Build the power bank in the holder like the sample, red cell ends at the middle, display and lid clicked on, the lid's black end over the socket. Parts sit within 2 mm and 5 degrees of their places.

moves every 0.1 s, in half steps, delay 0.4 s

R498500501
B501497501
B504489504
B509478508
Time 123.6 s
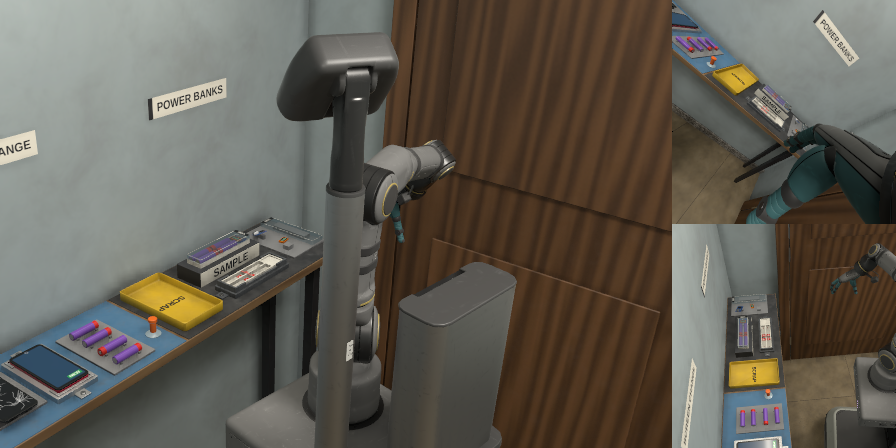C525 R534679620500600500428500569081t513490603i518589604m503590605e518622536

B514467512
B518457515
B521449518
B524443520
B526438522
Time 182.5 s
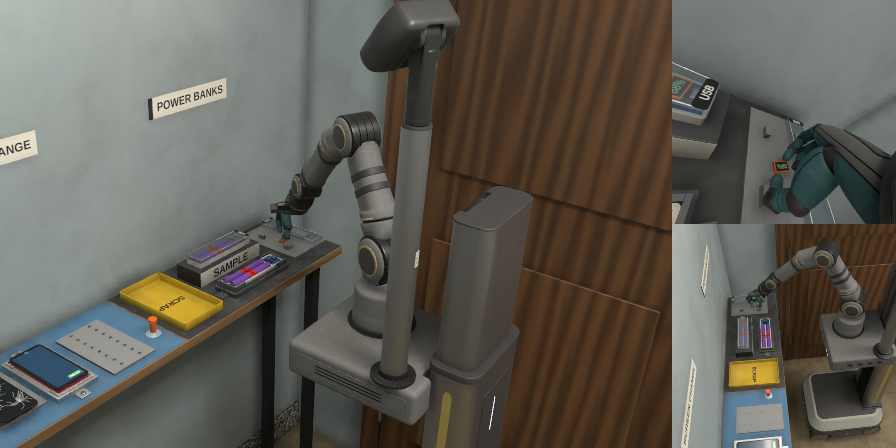C525 R475731713493600497456500590012t514522591i515557592m505537562e521633640

R502520522504440499500
R503522516504458499500
R501516507503476500500
R500508503
hold
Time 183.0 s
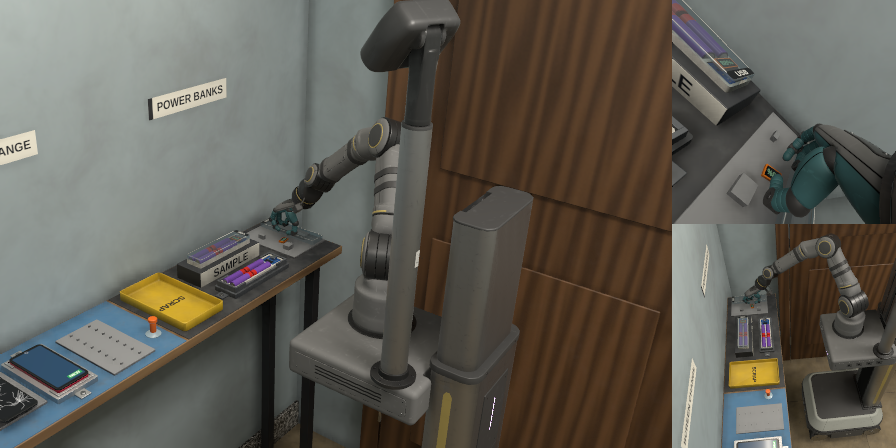C525 R476733718500600499416500554012t514522591i515557592m505537562e540643656

hold
hold
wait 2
R496500498
hold
hold
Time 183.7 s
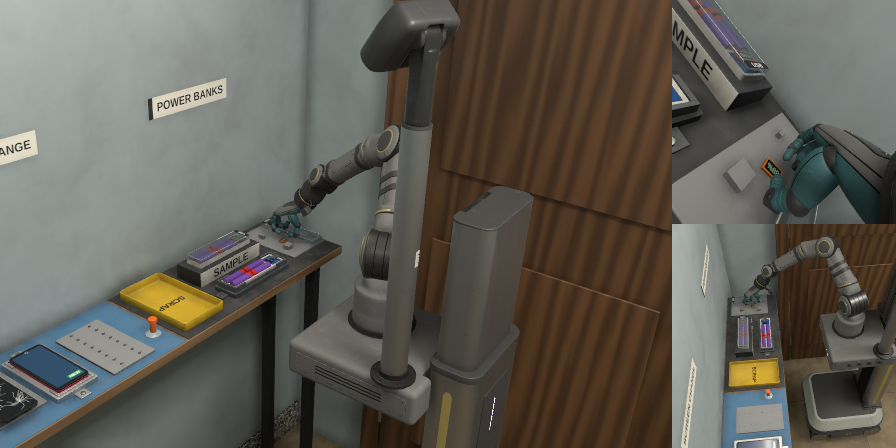C525 R476735719499600500411499545012t514522591i515557592m505537562e542647659

hold
R502506499499500498500
R502514499
R499518498
R500516500
hold
R500504500
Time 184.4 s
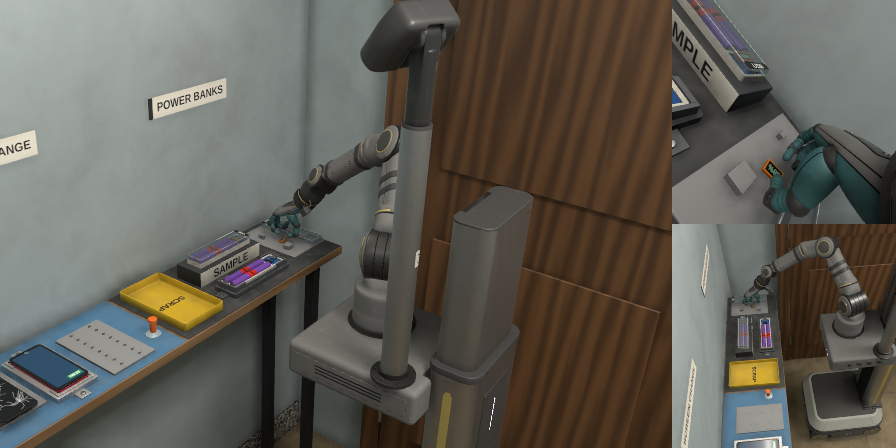C525 R475735719500600500411500545012t514522591i515557592m505537562e542647659

hold
Rt500505500i500495500
hold
R500500500i500495500
Ri500495500
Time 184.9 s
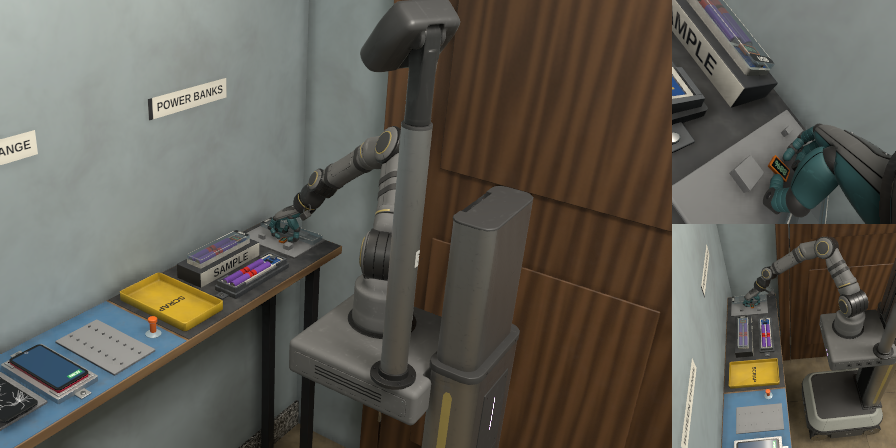C525 R475738719500600500411500545012t514522591i515557592m505537562e542648660

Rt500501500i500495500
Rt500502500i500497500
Rt500500499i500498499
Rt501502498i501497498m500500498
Rm500500497
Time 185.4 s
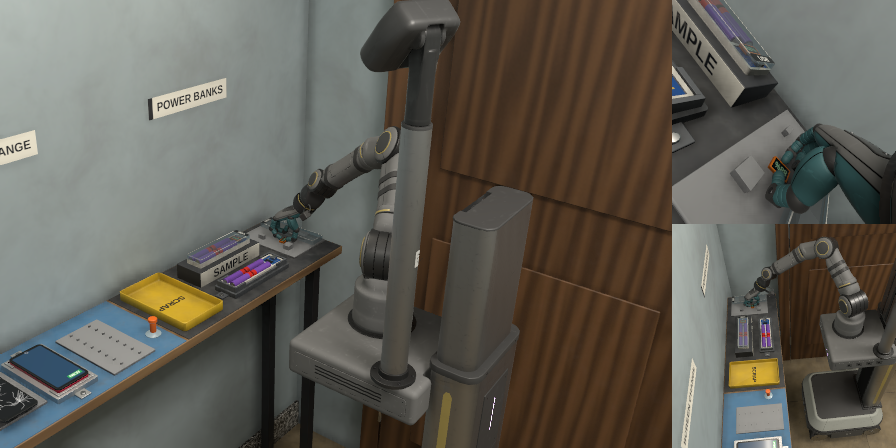C525 R475738719500600500411500545005t514526591i515551592m505537562e542648660

Rt501504498i501495498
Rm500500497
hold
Rm501500497
hold
R500492497500504500500
R502476493500514500500m500501498
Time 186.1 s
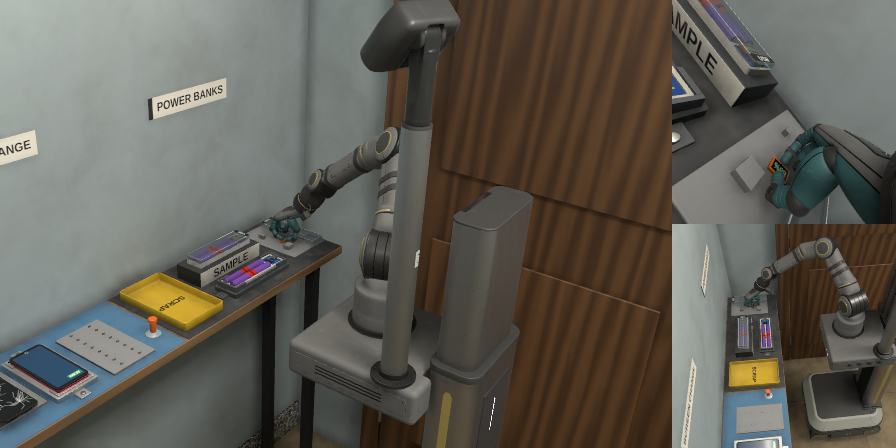C525 R475738719500600500411500545005t515526591i515550592m505537557e542648660

R506466482500530500500
R509470470499552498500
R512482461499564498500
R514490460500570497500
R513496463502566499500
R511502470501556502500
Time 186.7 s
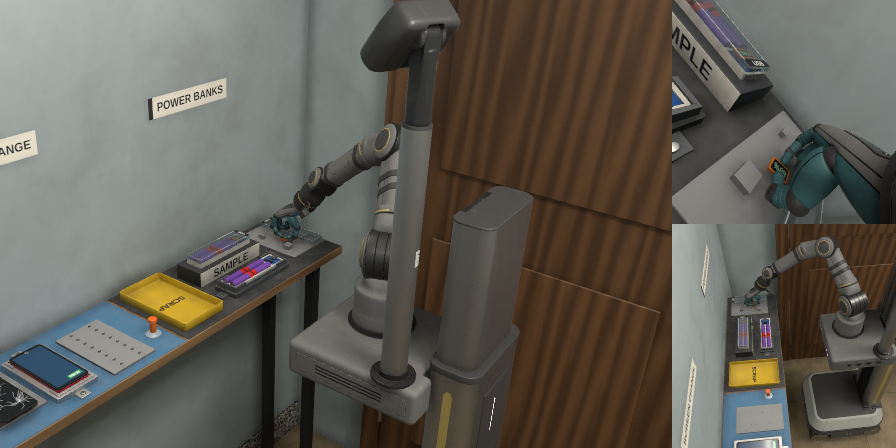C525 R477734716500600499419500558006t515526591i515550592m506538554e538641654

R509508480501542502500
R505510491
R502510496
hold
Rt500503499i500497499
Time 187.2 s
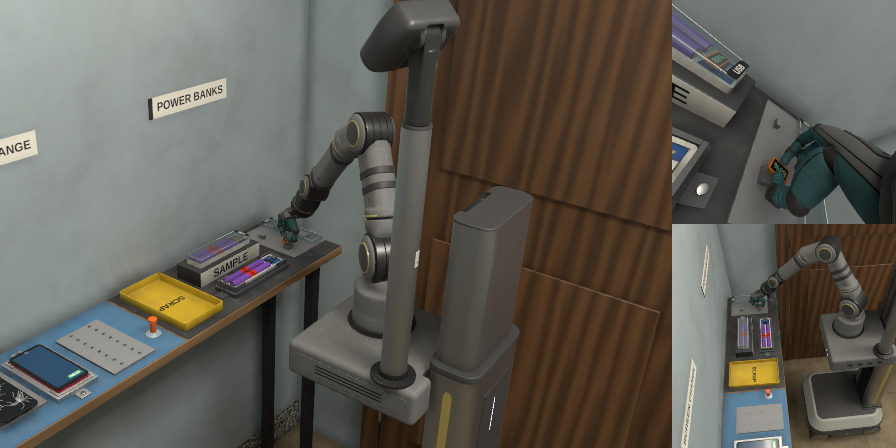C525 R479734709500600500453500588006t515526591i515550592m506538554e520632638

R500502503t500501500i500499500
Rt500499500i500501500
Rt500498500i500502500
R500500500t500497500i500503500
Rt499495500i499507500m500499504
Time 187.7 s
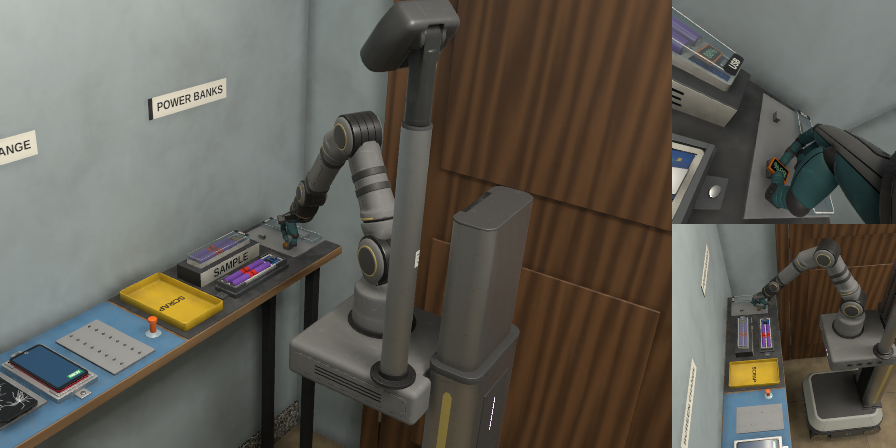C525 R479735708500600500457500590006t515526591i515550592m506538554e518632637

Rt499497500m500499506
Rm500499506
Ri500501499m500500504
hold
R500500500500502500500m500500502
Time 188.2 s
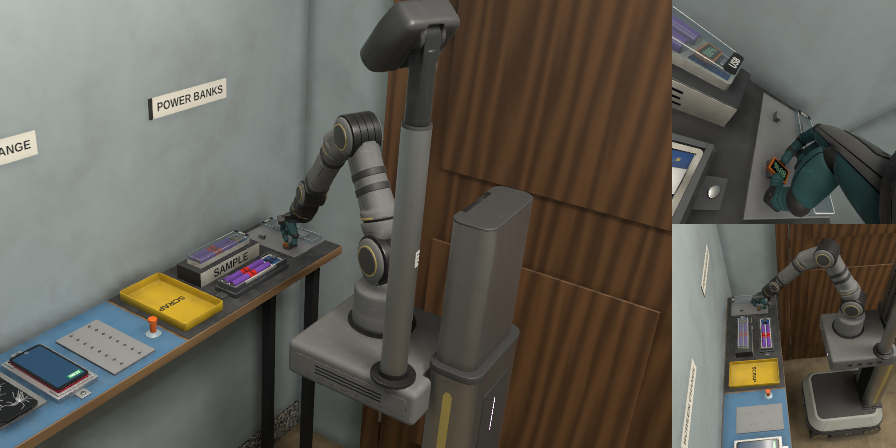C525 R479735708500600500457500590012t514522591i515555592m506537556e518632637

hold
Rt500501500
hold
hold
R500490500500488500500t500495500i499505500
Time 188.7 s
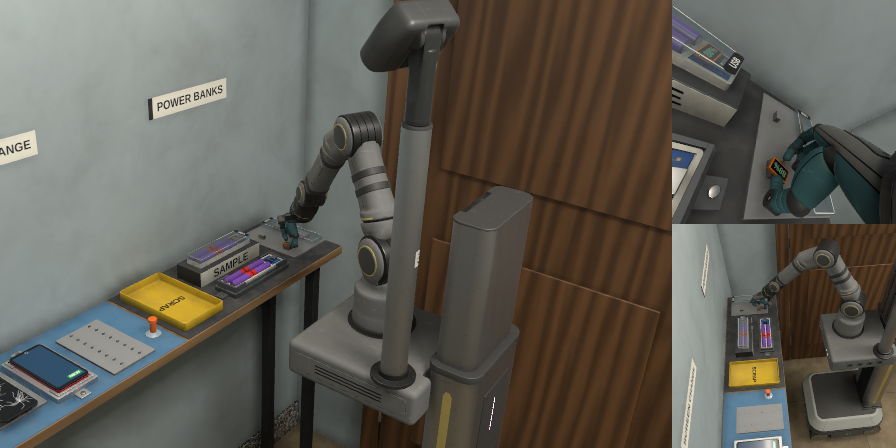C525 R479735708500600500457500590013t514521591i514557591m506536562e517632637

R500480500500478500500t499494500i499506500
R501480502500462500500
R500486500500450500500
R498492501500440500500t500499500
R498492501498432501500
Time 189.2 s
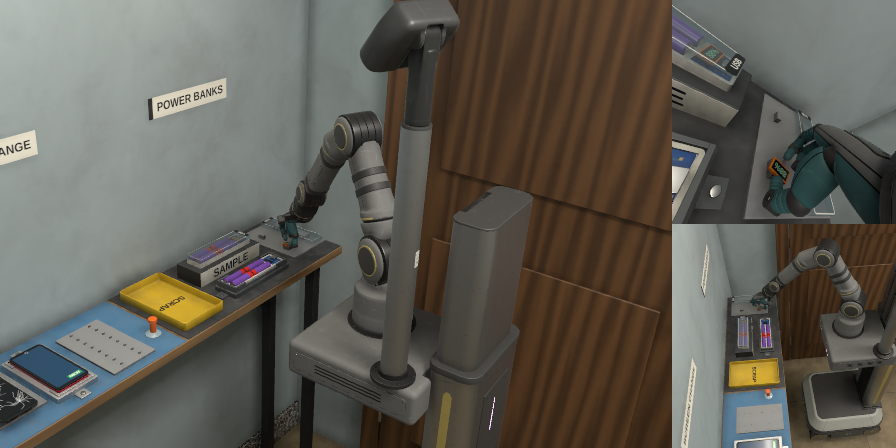C525 R479734708500600500452500588018t514518591i514561591m506536562e521631638

R500492503498426501500e600546555
R500494503500424503500
R498496501500424503500
R498498501500424503500
R500500500500424500500
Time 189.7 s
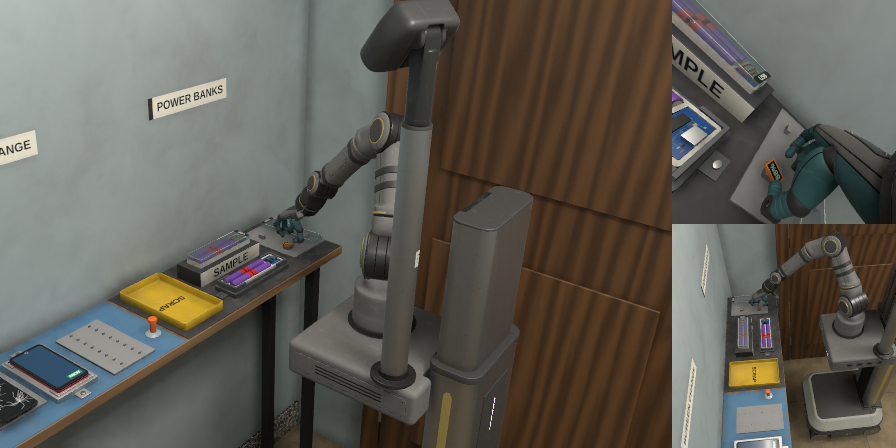C525 R479732708501600499419501558021t513516591i514563591m506536562e541636648

R500500500500424500500
R500500500500426500500
R498500501500426500500
R499502498500432500500
R499506498500444500500
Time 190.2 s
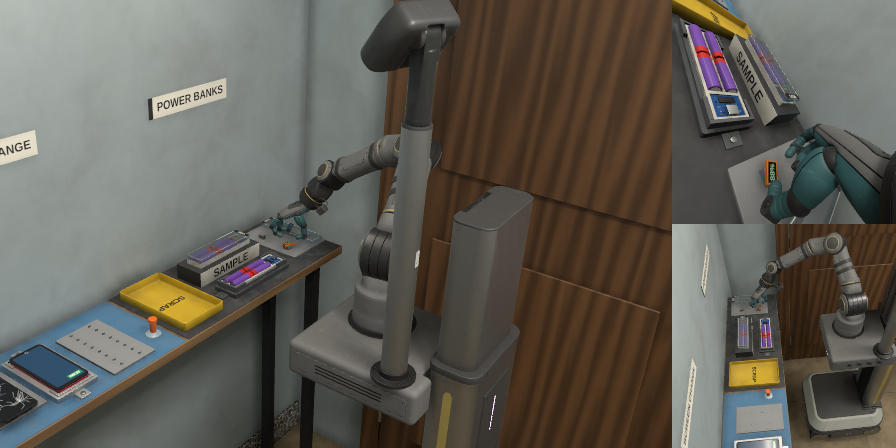C525 R479731708501600500400500504021t513516591i514563591m506536562e553649658

R499508498498462501500
hold
hold
hold
R499506498500500497500
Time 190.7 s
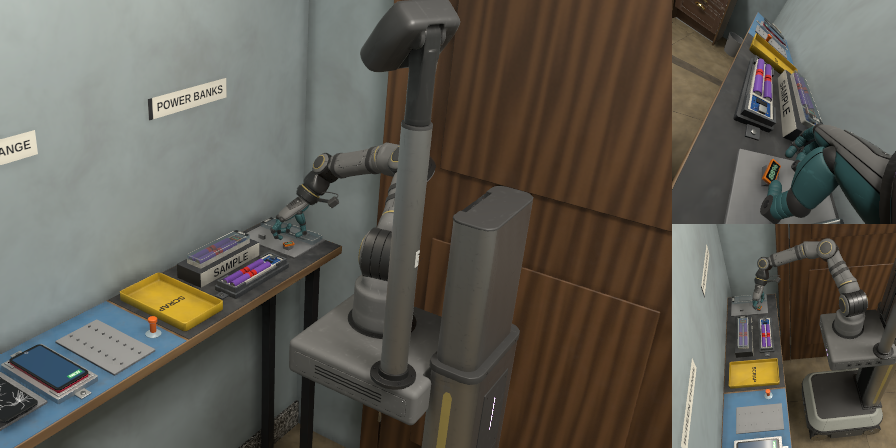C525 R479732708500600500409500458021t513516591i514563591m506536562e550660666

R497512500
R497514500
R498512501
R500508500
R500506500
hold
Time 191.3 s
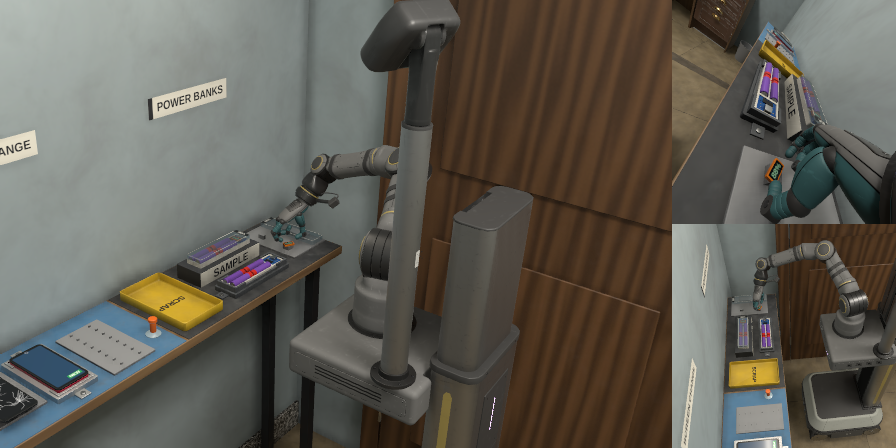C525 R479733708501600500411500455021t513516591i514563591m506536562e549661666

hold
Rt500503500i500497500
Rt501505500i501495500
hold
Ri501495500
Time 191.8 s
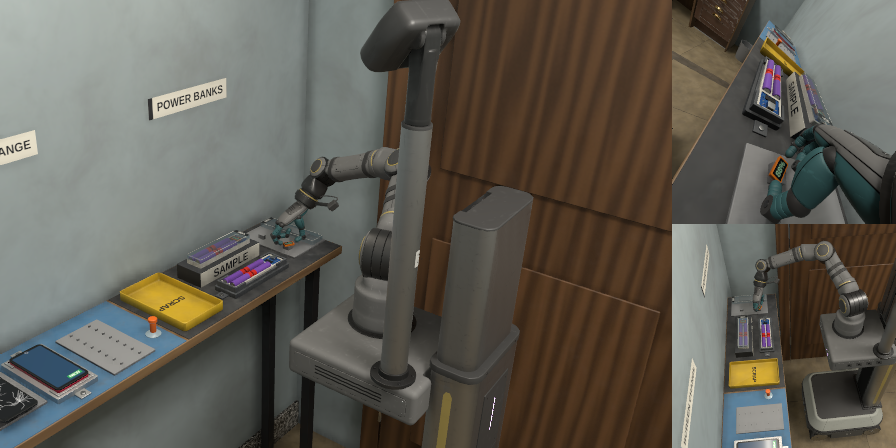C525 R479735708501600500411501455021t513516591i514563591m506536562e549662667

Rt500502500i500495500
Rt500502500
Rt500499499i500499499
Rt500502498i500497498m500500498
Rm500500497
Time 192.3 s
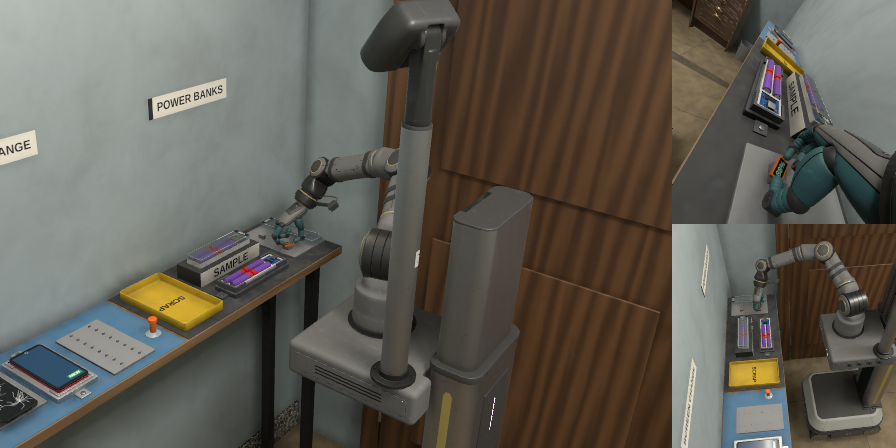C525 R479735708501600500411501455014t514520591i514556592m506536562e549662667

Rt500504499i500496499
Rm500500497
Ri501495499m500500497
hold
Rm500500497
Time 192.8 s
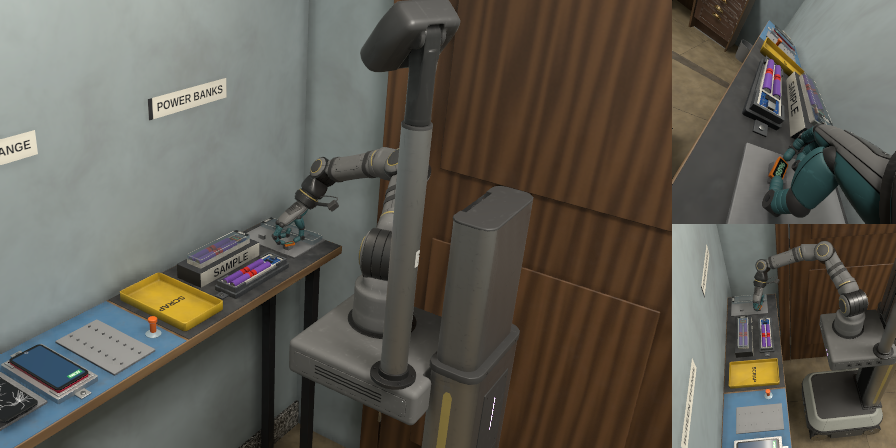C525 R479735708501600500411501455014t514520590i514557591m506536560e549662667

R499498498
R496484493500508500500
R492468484500518500500m500501499
R486462467500538500500
R480466451500556500500
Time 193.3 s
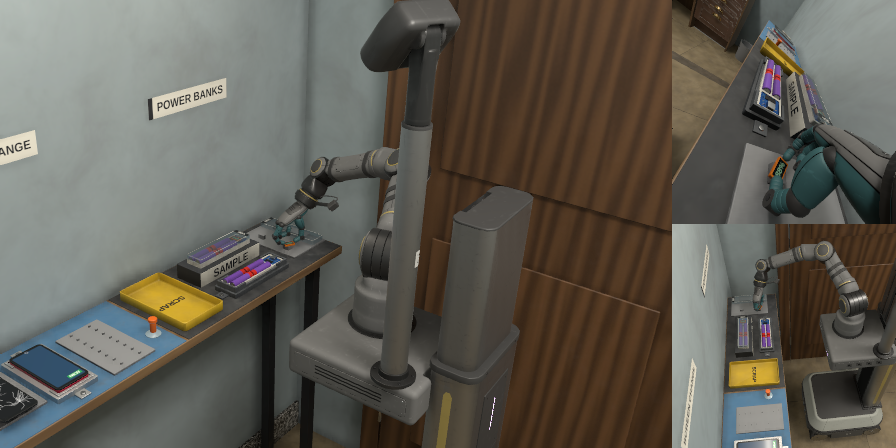C525 R479735708501600500411501455013t514521591i515556592m506537556e549661667

R476478440500568500500
R475486438500570500500
R473494436500572500500
R475496438500572500500
R475502438500572500500
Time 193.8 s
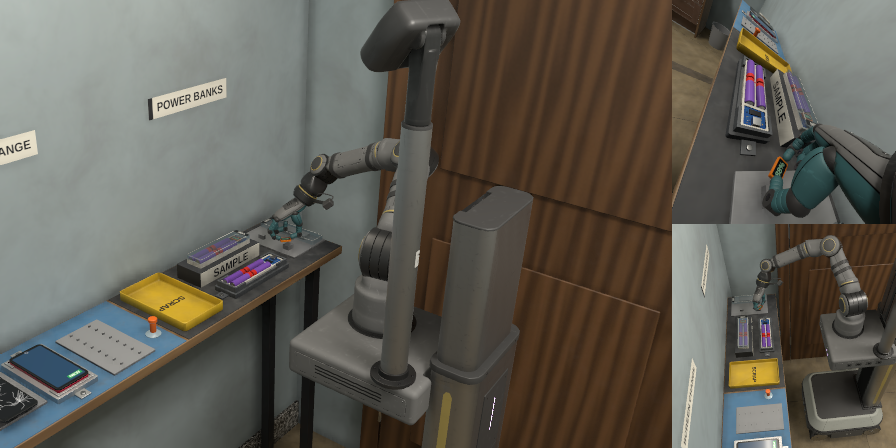C525 R475728699501600500401501489014t514521591i515557592m506537555e552649658

R476506440500568500500
R479512450500558500500
R485516463500544500500
R491512479500526500500
hold
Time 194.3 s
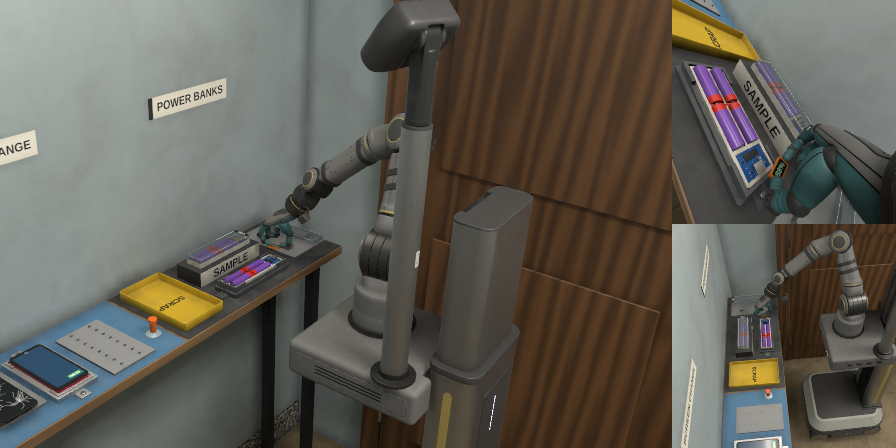C525 R470728685501600500409501542014t514521591i515557592m506537555e543632641

hold
R500500503
hold
hold
R500504503503500503500
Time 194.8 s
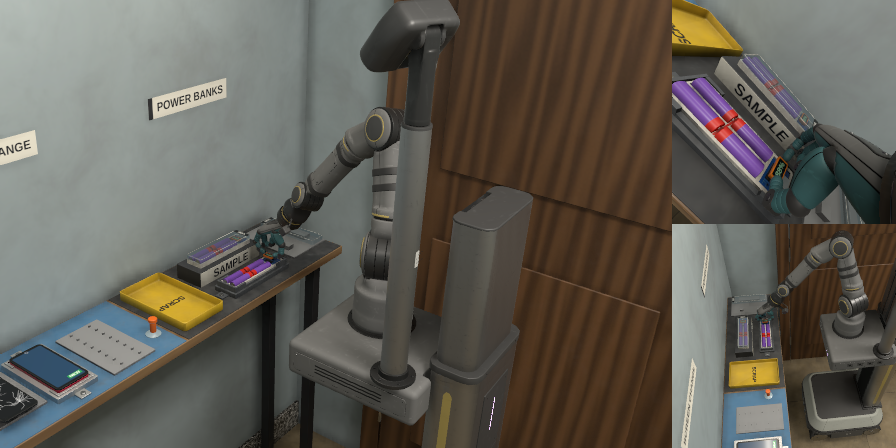C525 R469730681501600500417501556014t514521591i515557592m506537555e534628634

R498510504504500505500
R498514504
R498514501
R500510500
R500506500t500502499i500496498
Rt500501500i500499500
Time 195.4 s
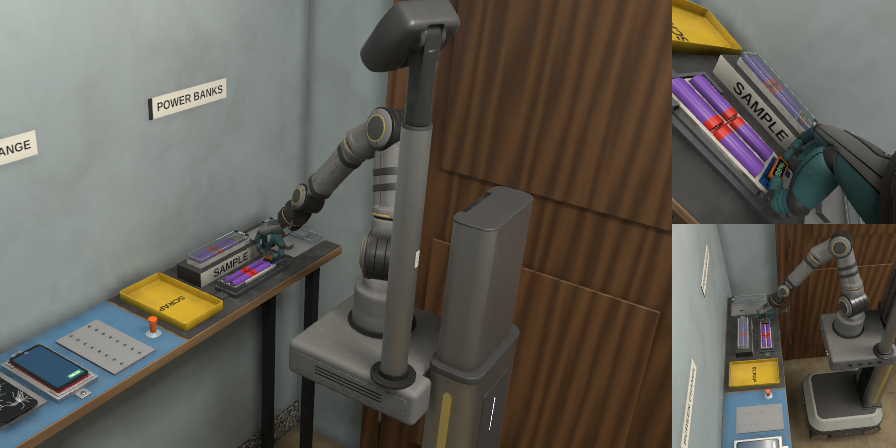C525 R468732682499600501417499556014t514521591i515557592m506537555e535629636

Rt500499500i500501500
Rt500498500i500502500
Rt500497500i500503500
Rt499496500i499505500m500499503
Rm500500505
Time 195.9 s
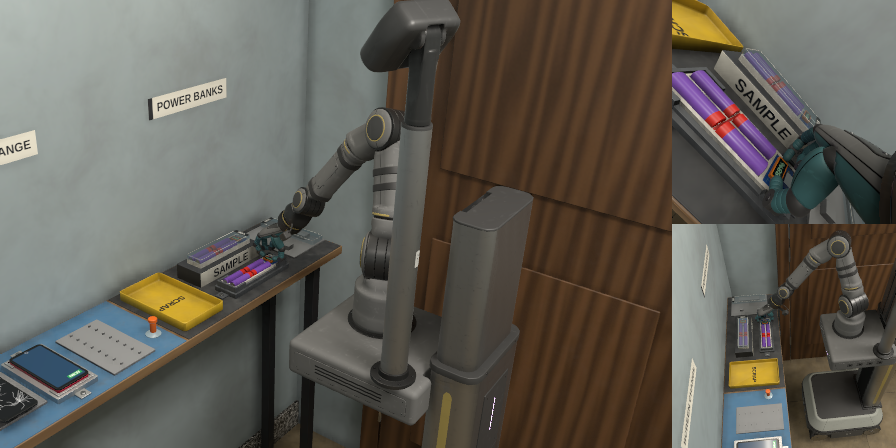C525 R468733682499600501417498556014t514521591i514557592m506537555e535629637

Rt500499500m500500505
Rm500500504
R500494500m500500503
R500486500i500500499
R500472500497500500500
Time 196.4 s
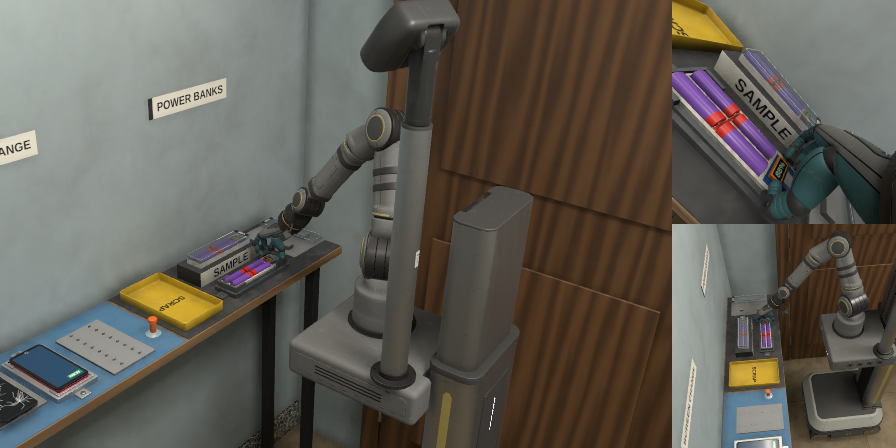C525 R468733682499600501417498556021t513516591i514562592m506537559e535629637

R503464500
R503470500
hold
hold
hold
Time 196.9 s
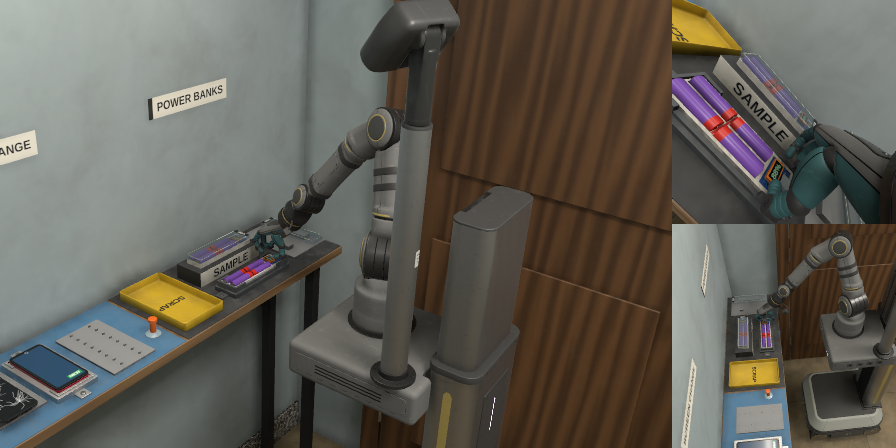C525 R468729682499600500417499556020t514517591i514562591m506537562e536628634

hold
hold
R500500503
hold
R500498503
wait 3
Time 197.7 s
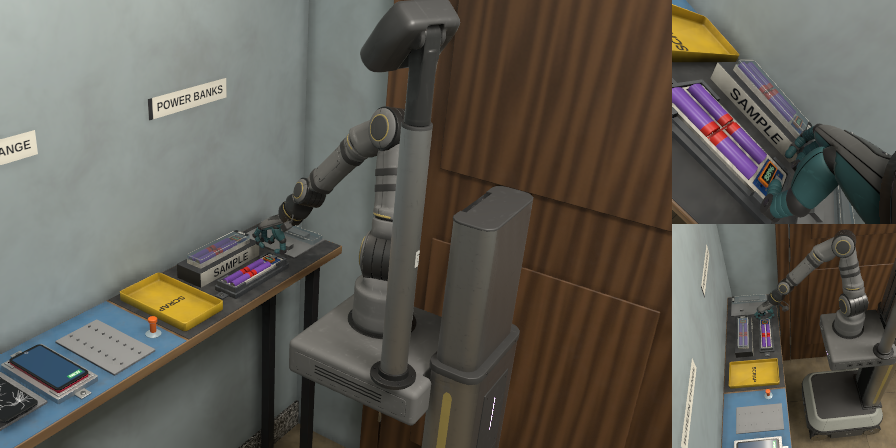C525 R469727682499600500417499556020t514517591i514562591m506537562e536627633

hold
Rt511506502i500507503m499499506
Rt531521500i501528506m498508527
Rt540538491i502543500m497545542
Rt531550478i507546488m498582523
Rt506551471i507528487m500581495
Rt491537477i506512491
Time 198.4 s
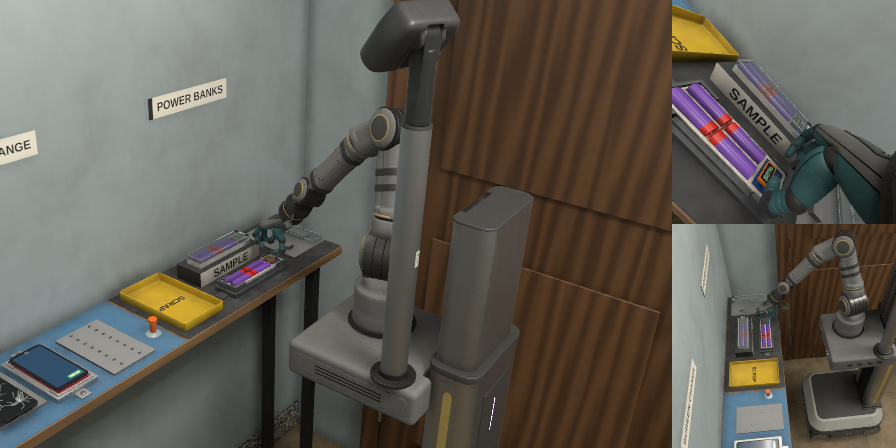C525 R469727682499600500417499556019t527523593i513573596m505536572e536627633

Rt489519487i503503498m501510493
Rt493504499i499494506m500496503
Rt497489508i493469520m500465516
Rt492476512i492442522m500428501
Rt482466507i496437512m502424470
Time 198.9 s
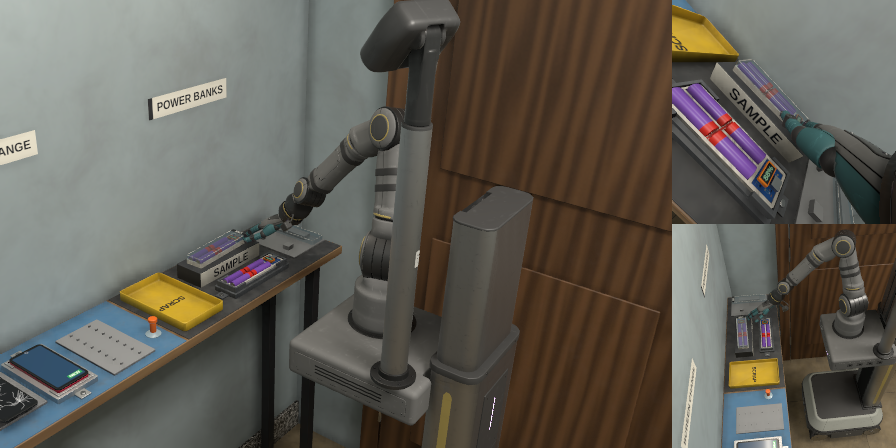C525 R469727682499600500417499556023t551585563i521618584m503625590e536627633

Rt473462499i500453501m502452459
Ri501475496m502485472
Rt487485495i500491498
Rt496495496i500495499m500499495
R498500501499498498500t498498497i501496499
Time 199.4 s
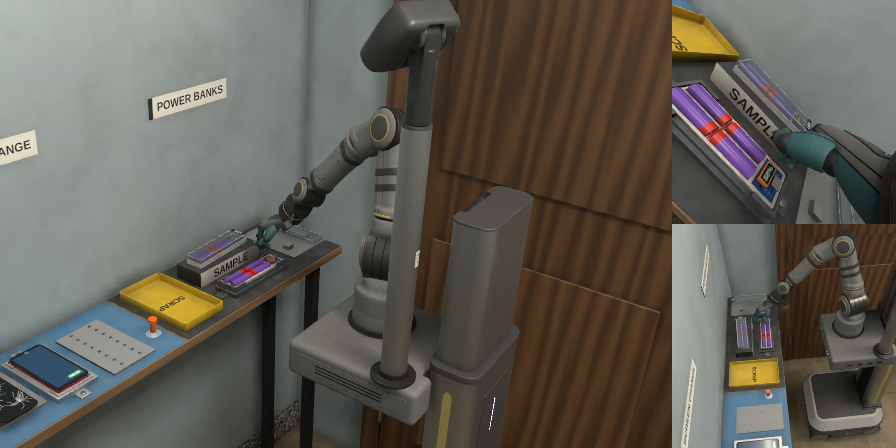C525 R469727682499600500417499556000t532553573i514550607m505539574e536627633

R498502501499488498500i500499500
R498504501499476498500t499499499
R500506500500462500500t499499500
R500506500500452500500
R498506501500448500500
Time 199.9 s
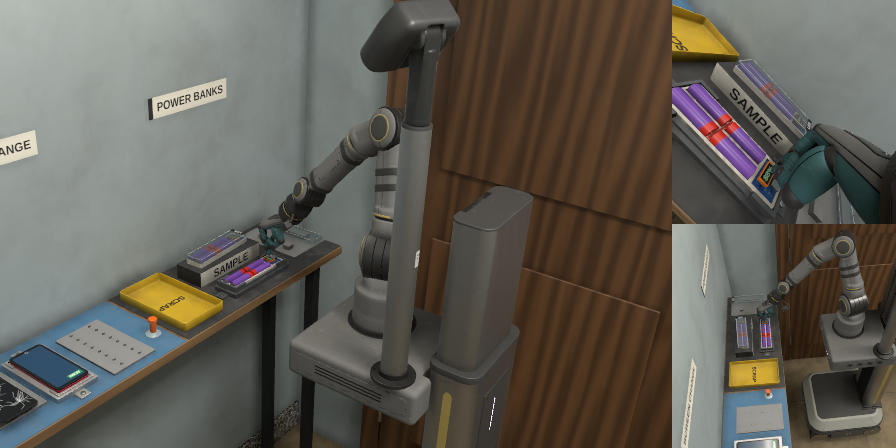C525 R469727682500600500416500554000t519538568i515540605m505536563e537627634

R498506501500452500500
R500510500500468500500
R500516500
R501518502
R501520502
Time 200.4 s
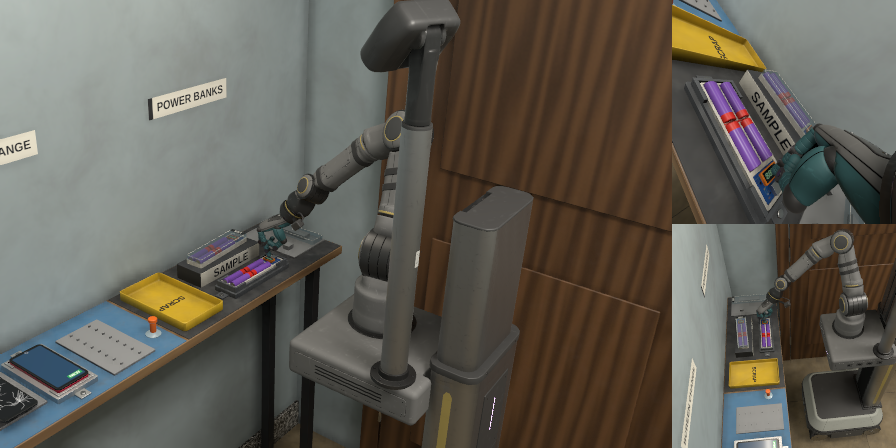C525 R469729682500600500403500523000t518537568i514540605m505536562e546634644

R503522503
R503522503
R504522502i500502501
hold
R504510499
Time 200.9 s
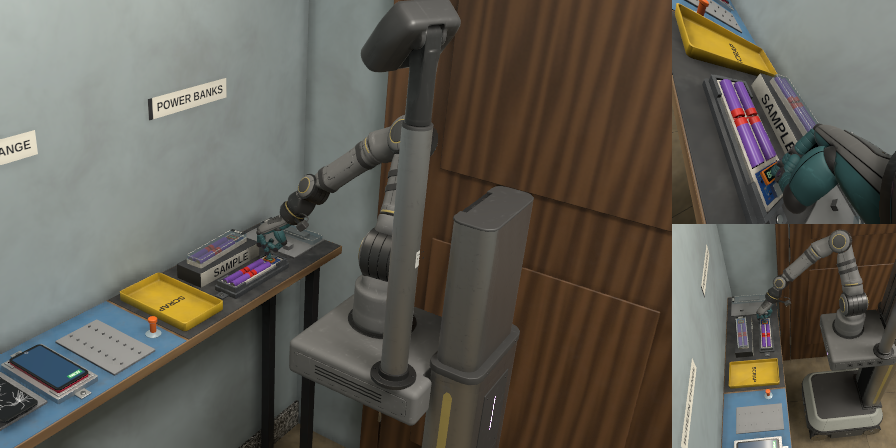C525 R468730682499600500401499516000t518537568i515538604m505536562e548636647

R504500499
R503488497i499505502
R502480499i499505502
R499480498i499503501
Ri499500500
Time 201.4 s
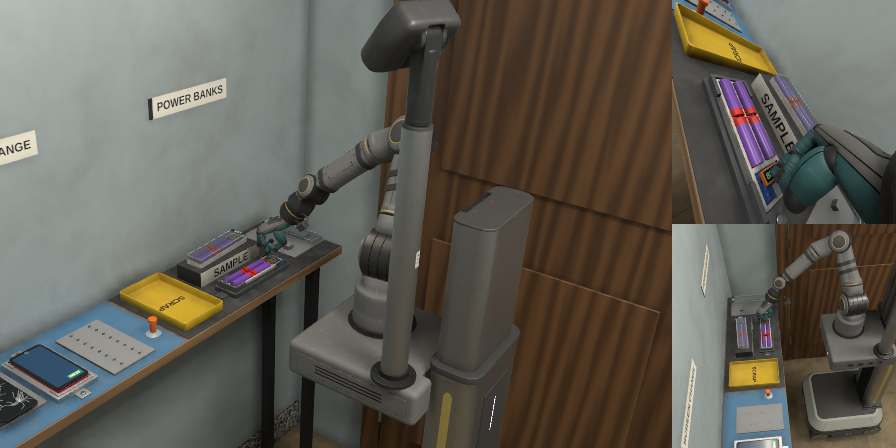C525 R468730682500600500401500517000t518537568i515537604m505536562e548636647

Ri500499500
hold
Ri500499500
R500498503502498499500
R503484516504490499500
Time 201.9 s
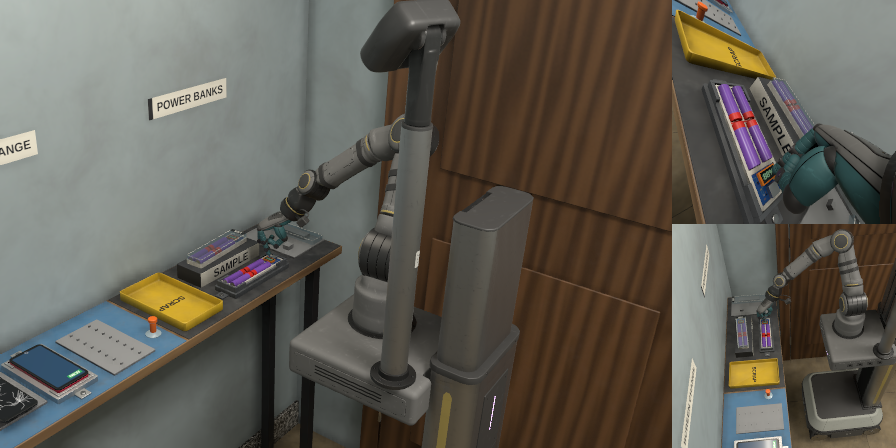C525 R469727682500600500401500517000t518537568i514541605m505536562e548635645

R507470536507478499500
R515468565513456500500
R521476591518438500500
R525488609523428502500
R528496615522426505500
R529502614522424508500
R530506615522424511500
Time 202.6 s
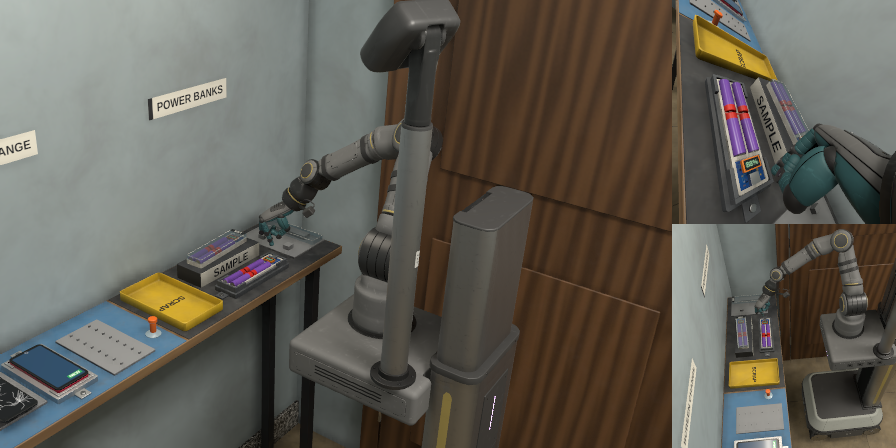C525 R471722691500600507400500494000t518537568i515540604m505536562e552640650

R531512612520426512500
R529518611519428513500
R525528593516440513500
R519538570512454511500
R510530541507472505500
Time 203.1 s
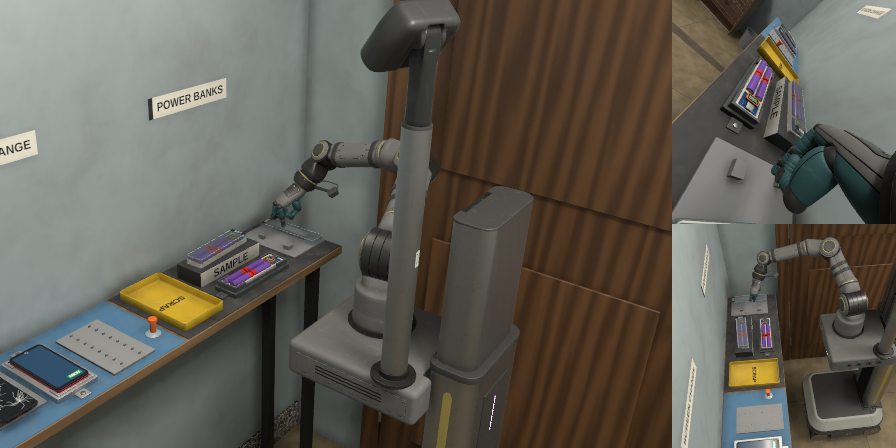C525 R476722717485597519420499440000t518537568i515540604m505536562e551662666

hold
hold
hold
R500498500
hold
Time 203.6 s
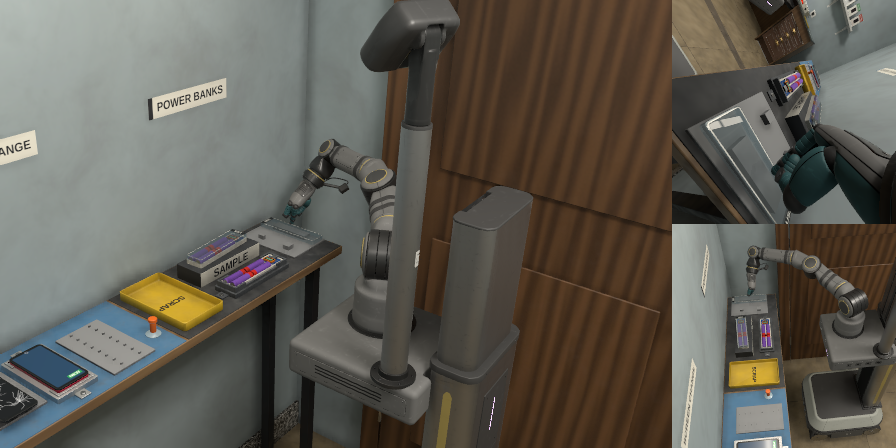C525 R480729731472594519444499417000t518537568i515540604m505536562e534680673

hold
hold
Rt500501505i499507502
Rt498495523i498522504
Rt496475535i498538502
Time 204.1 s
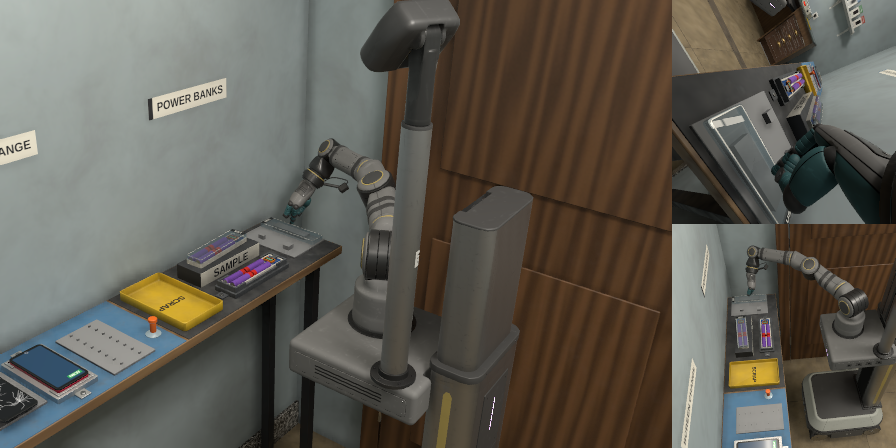C525 R480728731472594519443500418000t518537568i514540604m505536562e534680673

R500500500t496459529i499540497
Rt497459513i500528495
hold
Rt499488498
Rt500495499
hold
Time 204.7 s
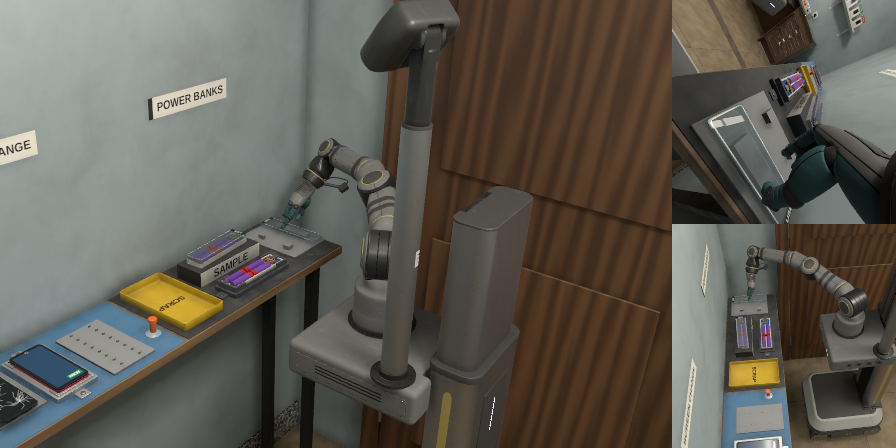C525 R480728731472594519443500418045t513502605i512582606m505536562e534679673

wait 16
R500504500501500502500t500507501i500498500
R499510498t500509501i500495500
R499516498t500508501i500497500
R499518498t500506500i500500499
R498518501t500505500i500502498
R500518500
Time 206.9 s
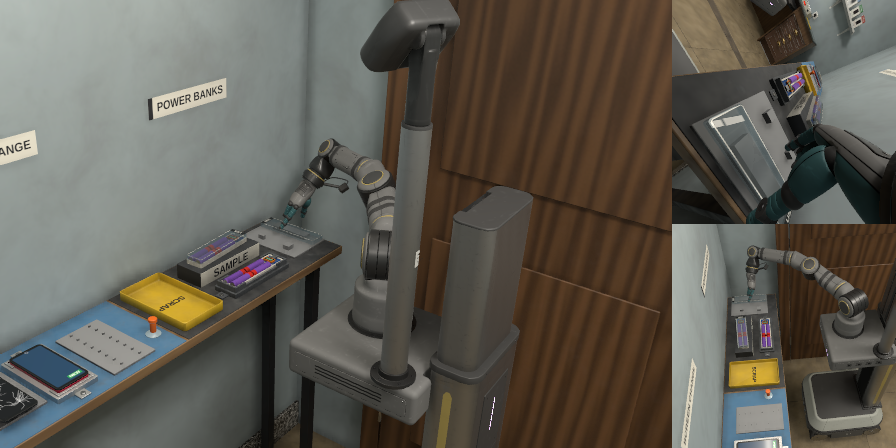C525 R480729731472594520443500418054t513493604i513582606m505536562e535680673

R500516500i500505499
R500514500t500509501i500497501m500500499
R500510500t499505500i500496500m500501500
R500506500i500498499
R500504500t500501500i500500499m500500501
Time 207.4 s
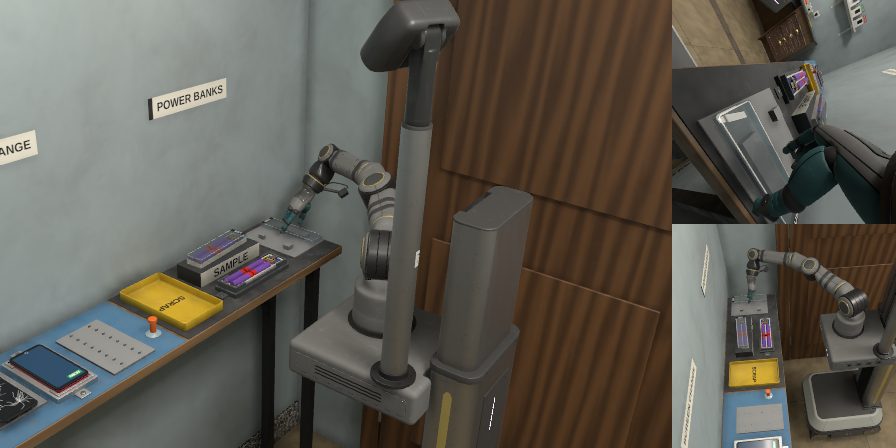C525 R480733731471594520443500418043t513502604i513579606m505536562e535681673

Rt500502500i500497500
Ri500495500
Rt500503500
Ri500496500
Rt500503500i500496500
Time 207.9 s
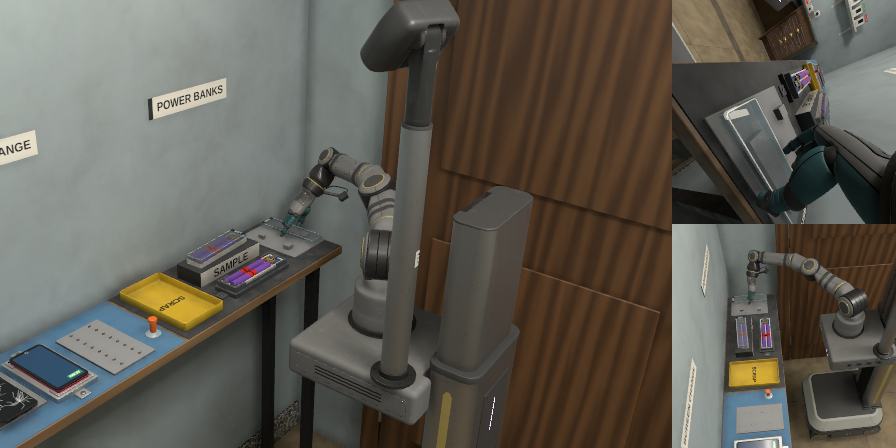C525 R480735731472594520443500418037t512508605i513578605m505537563e535682673

Rt500503500i500496500
Rt500503500i500496500
Rt501500500i500499500
Rt501506499i501493499m500500498
Rt501513498i501487499m500500497
R498486494500504500500t501516497i501484498
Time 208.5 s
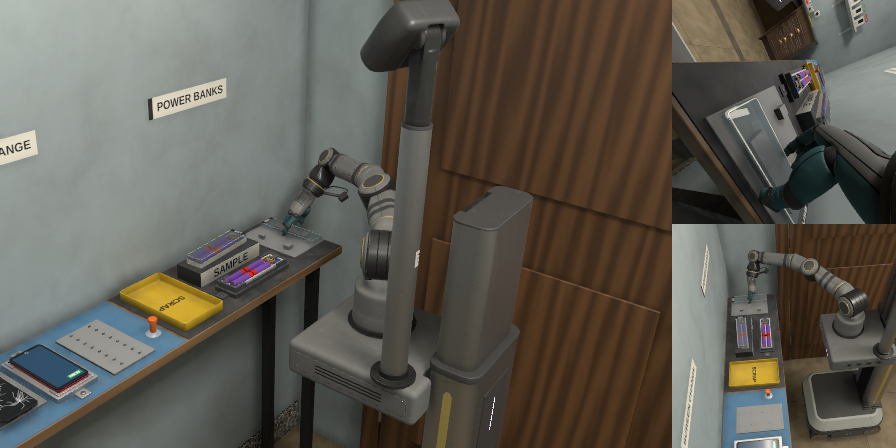C525 R480735731472594520443500418028t513512605i513569605m505537562e535682673

R494464487500510500500m500500497
R489446471500522500500t500517497i501483497
R481446448498538501500m500500497
R476454427497550503500
R469464409495562504500
R464472397495570504500t501517497m500500498
R462480391495576504500
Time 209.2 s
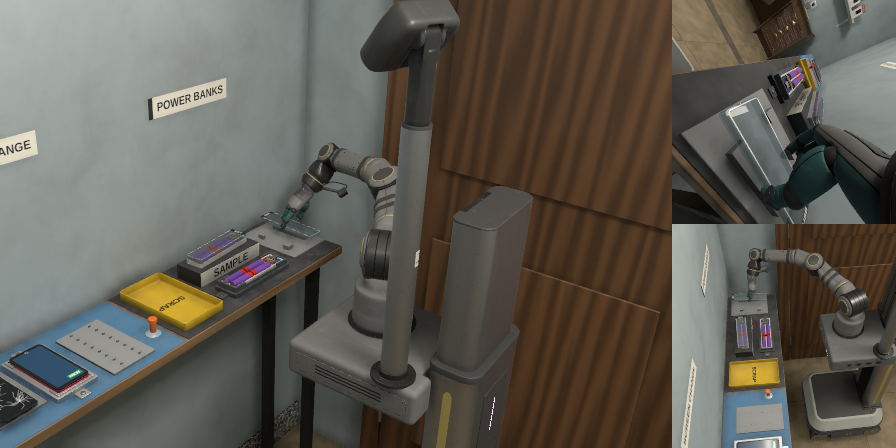C525 R478728727474594523434500425027t513513604i512568605m505537558e544673671

R462486389495576504500
R462492389495576504500m500500498
R459496388497576505500
R461502390497576505500
R463506393498574504500m500501499
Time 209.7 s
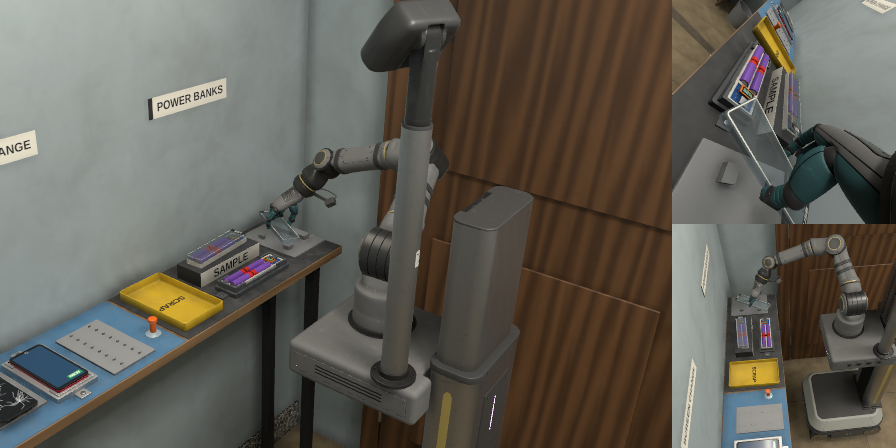C525 R471721706487594532405497468027t512513604i512568605m505537555e557648656

R470506413500560503500
R477502438503546503500
R481498458501534504500
R482498463501530504500
R482502460500530503500
